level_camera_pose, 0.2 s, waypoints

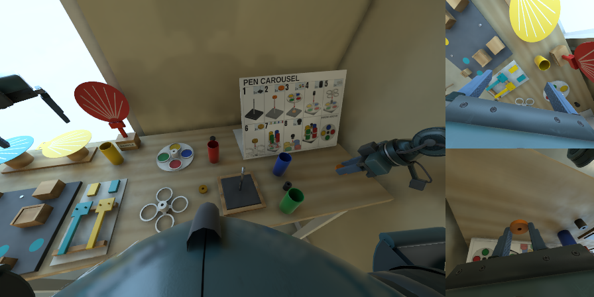R 409 411 295, -26 91 32, -76 1 -65, 35. L -470 239 290, 1 100 1, 64 -1 77, 110. Base. Head -5 47. Camera 472, 0 73 68, 100 0 0
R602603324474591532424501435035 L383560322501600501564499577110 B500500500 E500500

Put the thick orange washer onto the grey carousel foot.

R589597321470591528433501425029 E501500
